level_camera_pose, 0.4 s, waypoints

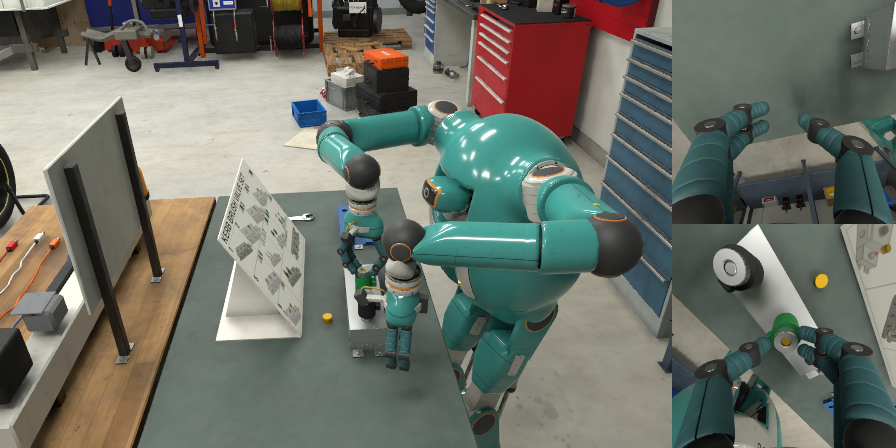R 39 695 1034, 1 100 0, -88 1 48, 29, tips 0 -23 145, 12 22 146, -12 23 147. L 93 696 758, 0 100 0, 26 0 97, 31, tips 0 24 145, 12 -24 147, -12 -24 146. Base. Camera 830, -2 49 87, 100 4 0
R510674509501600500412501548029t500500500i500500500m500500500 L523674440500600500526500597031t500500500i500500500m500500500 B500500500

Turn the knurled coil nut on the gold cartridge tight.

R510674509501600500410501457028t500501500
